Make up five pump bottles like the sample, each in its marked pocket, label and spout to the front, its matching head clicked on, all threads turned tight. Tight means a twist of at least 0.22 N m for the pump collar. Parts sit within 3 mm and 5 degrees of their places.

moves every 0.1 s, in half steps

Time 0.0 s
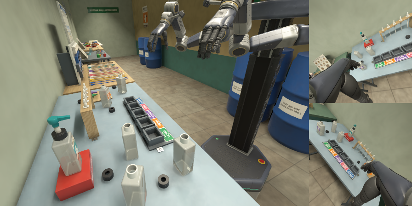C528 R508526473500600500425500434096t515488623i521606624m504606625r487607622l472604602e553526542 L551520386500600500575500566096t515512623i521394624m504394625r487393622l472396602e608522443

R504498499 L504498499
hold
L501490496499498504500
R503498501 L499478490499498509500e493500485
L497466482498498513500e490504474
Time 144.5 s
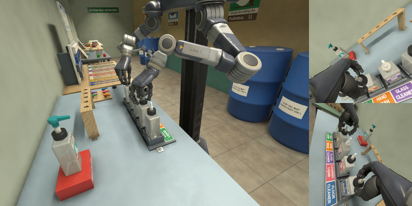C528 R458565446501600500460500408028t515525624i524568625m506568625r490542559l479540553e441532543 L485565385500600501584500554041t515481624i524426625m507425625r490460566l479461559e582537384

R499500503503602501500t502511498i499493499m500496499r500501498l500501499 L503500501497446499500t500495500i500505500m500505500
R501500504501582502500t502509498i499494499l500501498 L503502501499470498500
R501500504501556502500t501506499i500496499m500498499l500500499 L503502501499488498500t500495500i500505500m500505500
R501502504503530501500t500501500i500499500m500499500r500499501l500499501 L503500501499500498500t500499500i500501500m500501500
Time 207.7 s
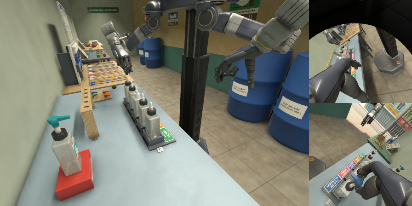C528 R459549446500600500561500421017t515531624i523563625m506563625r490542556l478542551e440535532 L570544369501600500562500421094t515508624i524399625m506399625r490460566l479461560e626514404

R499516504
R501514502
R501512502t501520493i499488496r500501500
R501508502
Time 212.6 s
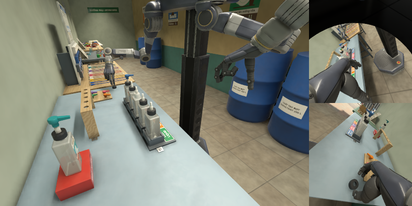C528 R414590521500600500515500401048t515515624i523578625m506578625r490540566l479539560e478548567 L570544369501600500562500421094t515508624i524399625m506399625r490460566l479461560e626514403

hold
hold
R501508502t500503500i500499500m500499500
R501518502t500509499i500496500m500497500r500500499l500501499
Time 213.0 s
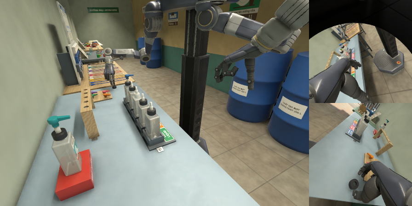C528 R414591521500600500515500401046t515517624i523577625m506578625r490540566l479539560e479548567 L570544369501600500562500421094t515508624i524399625m506399625r490460566l479461560e626514403

R501528502t500503500i500499500m500499500r499500500l500501500
R501532502t500507499i500496500m500496500r500501498l500501498
R501528502t500503500i500496500m500496500r500500501l500500501
R501520502m500496500
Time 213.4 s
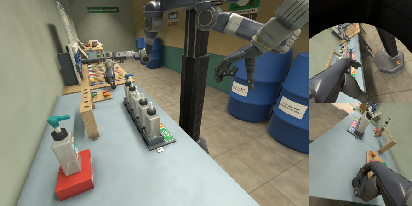C528 R414597521500600500515500401035t515523624i523573625m506573625r490540565l479539559e479550565 L570544369501600500562500421094t515508624i524399625m506399625r490460566l479461560e626514403

R503512501t500502500i500496500m500496500
Rt500502500i500496500m500496500
R501500502500500500500t500502500i500496500m500496500
Rt500498500i500495500m500496500
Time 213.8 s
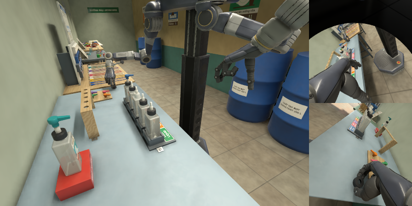C528 R414599521500600500515500401030t515524624i524569625m506569625r490540566l479539560e479550564 L570544369501600500562500421094t515508624i524399625m506399625r490460566l479461560e626514403

Rt499500500i500499500m500501500
Rt500508498i500498499m500498499r500500499l500500498
Rt501516497i499496499m500495498r500500497l501500497
Rt502517496i499493498m500493498
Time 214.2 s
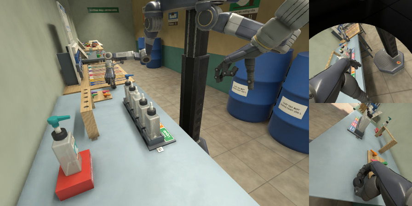C528 R414599521500600500515500401028t515526624i524569625m506569625r490540564l479539558e479550565 L570544369501600500562500421094t515508624i524399625m506399625r490460566l479461560e626514403

R500498500r500500497l501501497
R502492499i499491498m499491498r500500497
R506482494500496500500m499491497r500500497l500500498
R512472484500492500500r500500497l500500498
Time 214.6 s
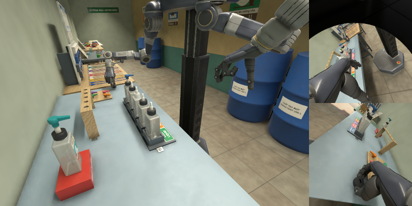C528 R414597520500600500516500401027t515526624i524568625m506568625r490540561l479540555e479550565 L570544369501600500562500421094t515508624i524399625m506399625r490460566l479461560e626514403

R524458461500484500500e487492506
R534446439500474500500t502515496r500501497l500501498e478490503
R543440422500466500500e467490496
R548436412499464498500e457488488
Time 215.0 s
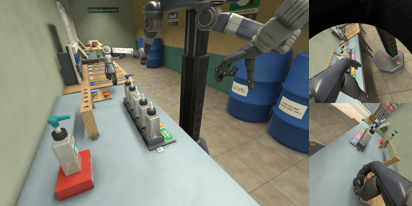C528 R421586508500600500534501406027t516526624i524568625m506568625r490541558l479541553e475548565 L570544369501600500562500421094t515508624i524399625m506399625r490460566l479461560e626514403

R550436411499462498500t501516496m500493498r500501498l500501498e449484484
R550438411498462501500e441482479
R550438411498462501500e432478471
R550438411499462498500r499502499
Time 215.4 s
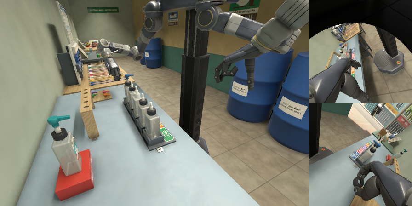C528 R433570486500600500562501422027t515526624i524568625m506568625r490541556l478542551e462544560 L570544369501600500562500421094t515508624i524399625m506399625r490460566l479461560e626514403

R550436411499462498500
R550438411500462500500
R550438411498462501500
R550438411497462499500e430454415
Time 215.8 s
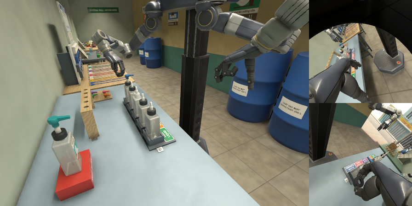C528 R442559468500600501580501440027t515526624i524568625m506568625r490543556l478542551e445536546 L570544369501600500562500421094t515508624i524399625m506399625r490460566l479461560e626514403

R550440411499462498500e435446407
R550444411500462500500e446446395
R553458406498460501500e464454385
R556474403497460499500e481458378
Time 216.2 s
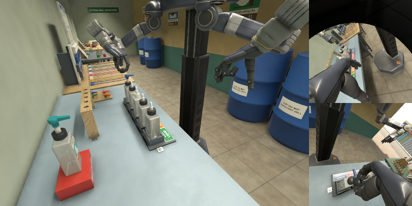C528 R455546445500600501595500470027t515526624i524568625m506568625r490543556l478542551e433525523 L570544369501600500562500421094t515508624i524399625m506399625r490460566l479461560e626514404

R557490401497458499500e496460373
R556502399498456501500e513464368
R558506398498456501500e529462365
R558508398498456501500e545458369
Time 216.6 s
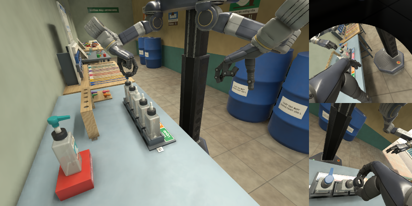C528 R466547425500600501600500498027t515526624i524568625m506568625r490543556l478542551e436516494 L570544369501600500562500421094t515508624i524399625m506399625r490460566l479461560e626514404

R554512406498458501500e558458377
R548514418498464501500e567460391
R533512444498474501500
R518512469498486501500
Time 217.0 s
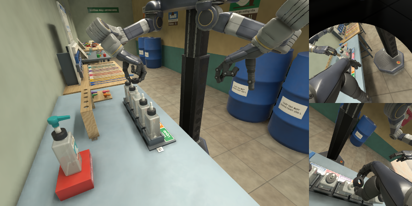C528 R476549407500600501597500525027t515526624i524568625m506568625r490543556l478542551e449508471 L570544368501600500562500421094t515508624i524399625m506399625r490460566l479461560e626514404

R507508489498494501500
hold
hold
hold
